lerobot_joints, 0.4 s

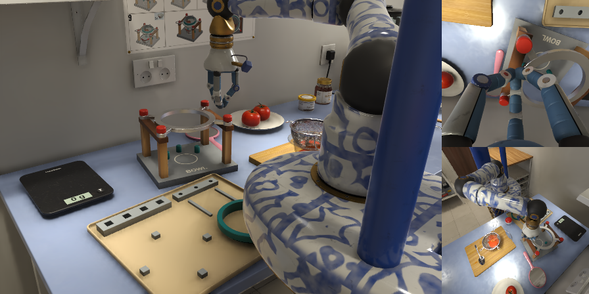R joints 59 78 88 92 -79 87 -31, 556 -124 183, 1 -1 -100, 45 89 -1, 0, tips 0 -6 146, 6 3 147, -5 3 147. Torso joints 574. Base. Camera -231 557 526, 69 -60 -42, -65 -76 1
{"j1.pos": 59.0, "j2.pos": 78.3, "j3.pos": 87.7, "j4.pos": 91.8, "j5.pos": -79.1, "j6.pos": 87.3, "j7.pos": -31.2, "grip.pos": 0, "thumb_x.pos": 0.0, "thumb_y.pos": -6.3, "thumb_z.pos": 146.4, "index_x.pos": 6.1, "index_y.pos": 2.7, "index_z.pos": 146.8, "middle_x.pos": -4.7, "middle_y.pos": 3.3, "middle_z.pos": 147.0, "t1.pos": 574.1, "forward.pos": 0.0, "left.pos": 0.0, "turn_left.pos": 0.0}

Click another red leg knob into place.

{"j1.pos": 64.2, "j2.pos": 78.8, "j3.pos": 87.8, "j4.pos": 102.2, "j5.pos": -79.4, "j6.pos": 85.3, "j7.pos": -22.7, "grip.pos": 0, "thumb_x.pos": 0.0, "thumb_y.pos": -3.9, "thumb_z.pos": 144.4, "index_x.pos": 0.7, "index_y.pos": -0.3, "index_z.pos": 143.9, "middle_x.pos": 0.8, "middle_y.pos": -0.1, "middle_z.pos": 144.1, "t1.pos": 574.6, "forward.pos": 0.0, "left.pos": 0.0, "turn_left.pos": 0.0}
